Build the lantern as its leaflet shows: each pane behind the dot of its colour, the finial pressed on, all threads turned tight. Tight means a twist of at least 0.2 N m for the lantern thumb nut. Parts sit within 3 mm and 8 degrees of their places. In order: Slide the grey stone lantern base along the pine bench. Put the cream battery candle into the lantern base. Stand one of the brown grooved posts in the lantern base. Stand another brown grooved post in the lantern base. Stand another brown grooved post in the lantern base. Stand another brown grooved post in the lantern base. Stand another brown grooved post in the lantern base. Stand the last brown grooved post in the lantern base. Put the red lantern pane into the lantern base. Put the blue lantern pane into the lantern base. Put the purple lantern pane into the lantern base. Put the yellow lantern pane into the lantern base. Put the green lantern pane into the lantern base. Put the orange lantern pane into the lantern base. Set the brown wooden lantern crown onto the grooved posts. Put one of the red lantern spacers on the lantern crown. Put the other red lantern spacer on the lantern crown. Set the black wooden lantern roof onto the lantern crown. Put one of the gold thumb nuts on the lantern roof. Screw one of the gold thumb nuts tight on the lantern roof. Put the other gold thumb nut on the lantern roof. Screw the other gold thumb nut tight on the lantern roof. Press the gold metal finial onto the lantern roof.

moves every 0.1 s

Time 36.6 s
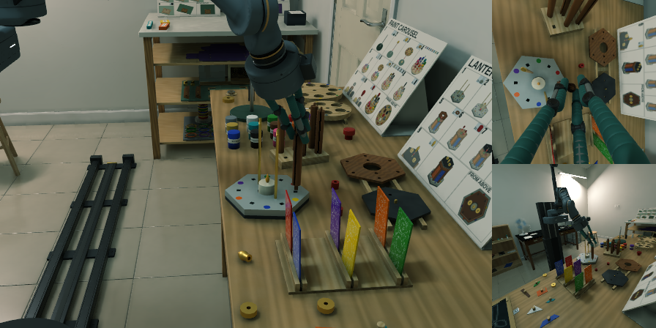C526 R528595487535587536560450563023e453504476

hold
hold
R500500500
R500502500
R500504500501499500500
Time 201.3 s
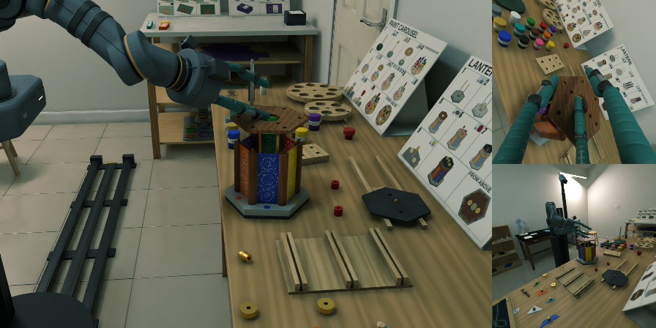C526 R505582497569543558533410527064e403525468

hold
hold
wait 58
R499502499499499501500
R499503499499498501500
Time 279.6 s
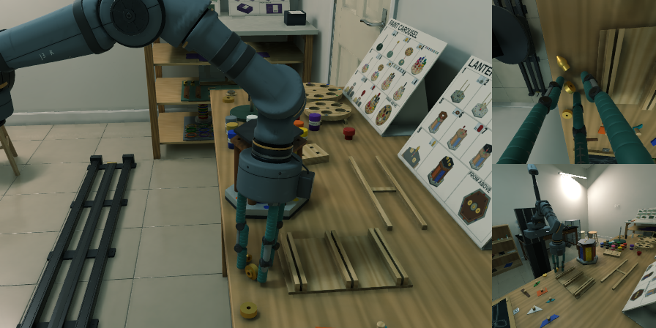C526 R506631422491599492570512571041e462527430

R500500500500500499485
hold
R500500501
hold
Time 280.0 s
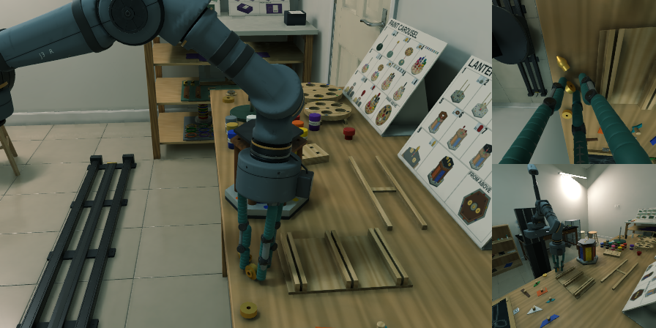C526 R506631422492599492570512571030e462527430

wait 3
R500500500500500500506
R500499500
R500491500
R500481501502500498500
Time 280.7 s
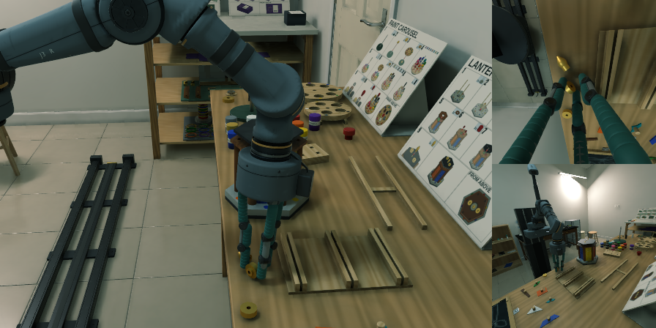C526 R506629422492599492570512571030e461526430

R501469506509499493500
R501459511515499489500
R501453515518499487500
R502451519520499486500
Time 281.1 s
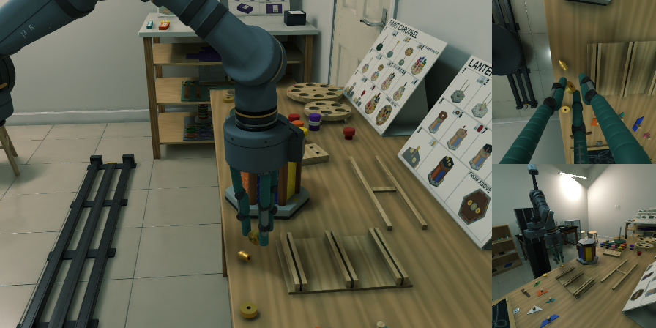C526 R506613427507599510569488572030e451509425

R504453524520498485500
R505454528520498485500
R505457533521498485500
R506459536521497485500
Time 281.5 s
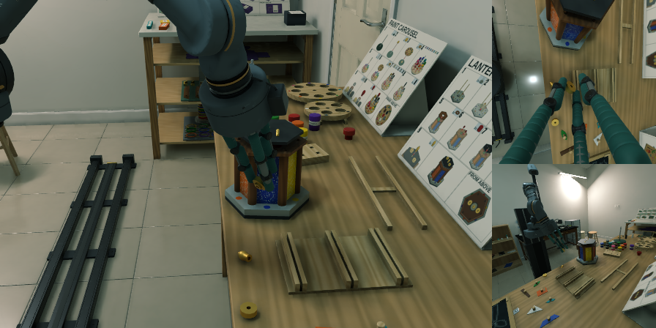C526 R508593439527588539560453564030e439496420

R508464539520497484500
R508469543520497484500
R508475545520498483500
R508481545520498483500
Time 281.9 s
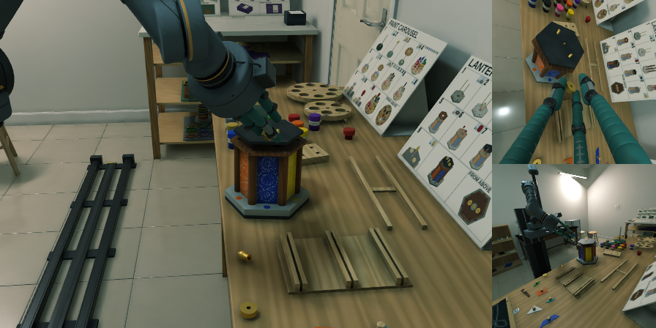C526 R511579457544564563543423548030e435493421

R508490542520498483500
R508499537519499483500
R507505529517499484500
R505509520515500486500
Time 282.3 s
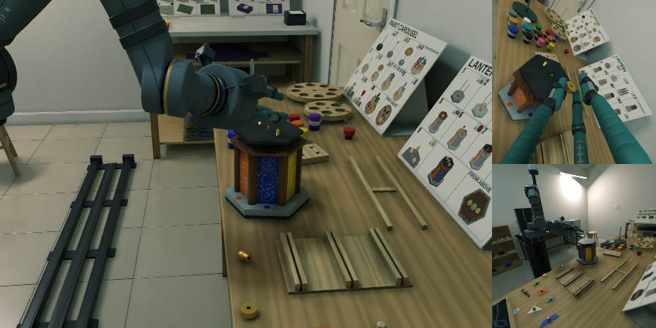C526 R514577473554532577521405524030e445503422

R502511512512500488500
R501511506509500490500
R500510503506500494500
R500509501
